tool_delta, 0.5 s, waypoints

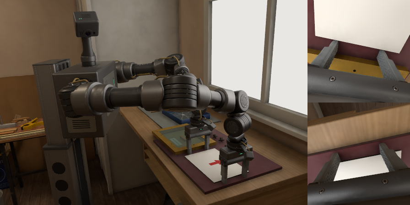R 269 532 796, -1 100 2, -93 0 -38, 80. L 175 532 1023, 1 100 -2, -93 0 -38, 80. Base. Camera 556, -2 28 96, 100 5 0

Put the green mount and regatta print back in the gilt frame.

R492501494500500500500 L508501494500500500501 B500500500
